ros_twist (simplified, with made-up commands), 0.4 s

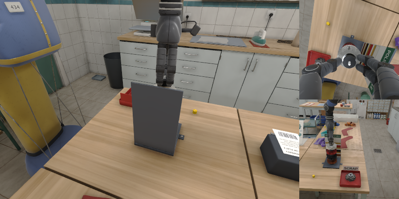R 900 -263 251, 0 -1 -100, 12 -99 1, 41, tips 0 -32 176, 15 31 178, -15 31 178. Camera 951 -726 460, -18 82 -54, 97 22 1

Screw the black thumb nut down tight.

twist: {linear: {x: -0.003, y: -0.001, z: -0.001}, angular: {x: 0.00, y: 0.00, z: 1.36}}
gripper: {position: 0.028}
thumb: {thumb_x: 0.000, thumb_y: 0.017, thumb_z: 0.000}
index: {index_x: 0.000, index_y: -0.009, index_z: 0.000}
middle: {middle_x: 0.000, middle_y: -0.009, middle_z: 0.000}
